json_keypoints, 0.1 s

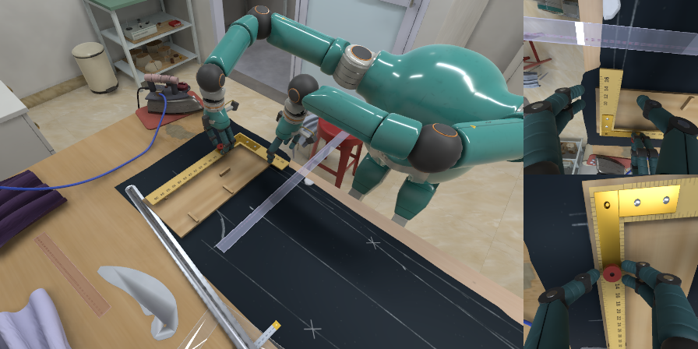R 478 -448 45, 1 1 -100, 2 100 1, 30, tips 0 -24 145, 12 23 147, -12 23 146. L 392 -271 73, 1 -23 -97, 100 3 0, 74, tips 0 46 145, 12 -45 147, -12 -45 147. Base. Camera 895 105 672, -49 -44 -75, -67 75 0
{"right": {"points": [476.2, -449.0, 165.1, 477.2, -473.4, 45.0, 478.1, -423.1, 45.3], "thumb": [0.0, -24.1, 144.9], "index": [11.5, 23.3, 146.5], "middle": [-11.5, 23.4, 146.1]}, "left": {"points": [390.8, -243.3, 189.9, 438.7, -269.5, 73.2, 344.9, -271.9, 73.0], "thumb": [0.0, 46.3, 145.5], "index": [11.5, -44.7, 146.7], "middle": [-11.5, -44.7, 146.7]}, "base": [0.0, 0.0, 0.000]}

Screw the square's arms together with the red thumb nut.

{"right": {"points": [477.3, -448.1, 165.0, 490.1, -469.7, 45.1, 466.8, -425.4, 45.0], "thumb": [0.0, -23.7, 144.9], "index": [11.5, 22.5, 146.5], "middle": [-11.5, 23.0, 146.1]}, "left": {"points": [390.9, -243.0, 190.1, 439.1, -269.2, 73.4, 344.6, -271.6, 73.2], "thumb": [0.0, 46.7, 145.6], "index": [11.5, -45.0, 146.8], "middle": [-11.5, -45.0, 146.8]}, "base": [0.0, -0.1, 0.000]}
